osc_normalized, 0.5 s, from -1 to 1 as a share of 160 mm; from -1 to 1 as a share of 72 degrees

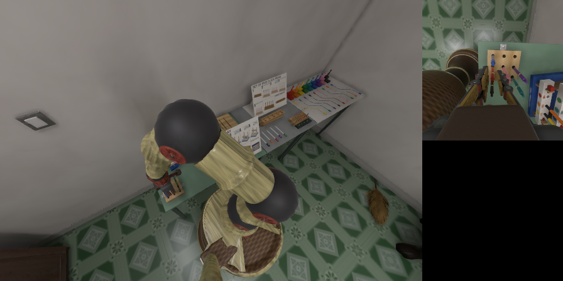R 356 212 137, 1 3 -100, 100 0 1, 20. Camera 35 153 969, 47 -33 -82, -58 -82 0

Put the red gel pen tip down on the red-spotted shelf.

[-0.001, -0.001, -0.009, 0.005, -0.003, 0.000, 0.87]
